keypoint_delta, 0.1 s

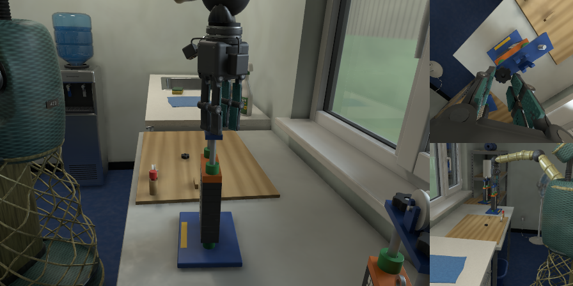R 18 177 599, 1 100 0, 74 0 67, 34. Base. Camera 494, 1 35 94, 100 -4 0

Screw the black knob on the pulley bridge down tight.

R500501499507500509492500492
